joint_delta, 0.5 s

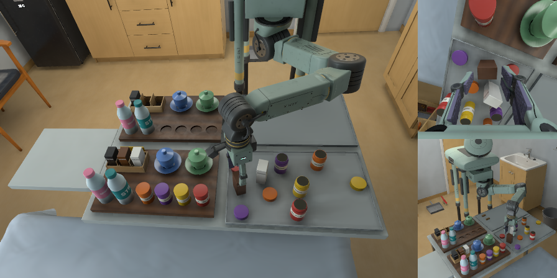R joints -41 102 82 94 77 97 10, 747 -68 110, 0 0 -100, -90 -43 0, 56. Torso joints 602. Base. Camera 1206 -3 804, -63 -19 -76, -18 98 -10

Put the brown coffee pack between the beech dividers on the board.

R496483520517519480491500 B500500500
